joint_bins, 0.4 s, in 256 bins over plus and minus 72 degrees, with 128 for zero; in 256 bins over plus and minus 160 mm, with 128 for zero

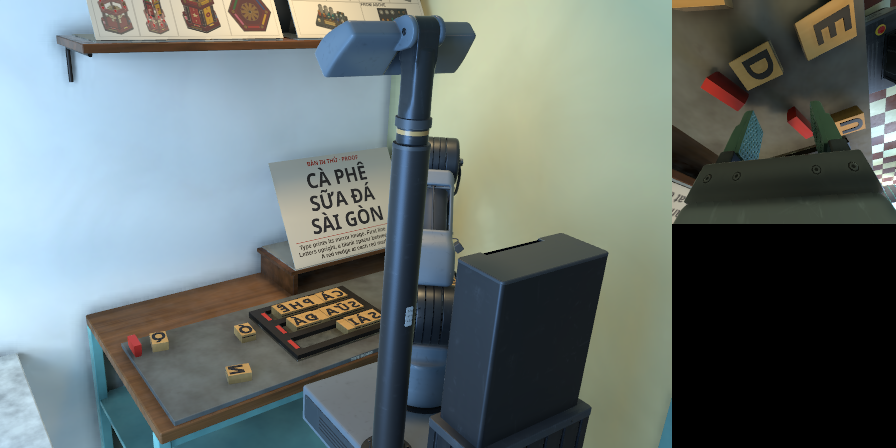R joints 38 33 102 -3 45 67, 425 -291 76, -2 -4 -100, -98 22 1, 60. Torso joints 489. Base. Camera -711 695 790, 79 -50 -35, -52 -85 4

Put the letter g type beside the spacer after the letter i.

140 151 89 127 143 126 163 128 128 128 128
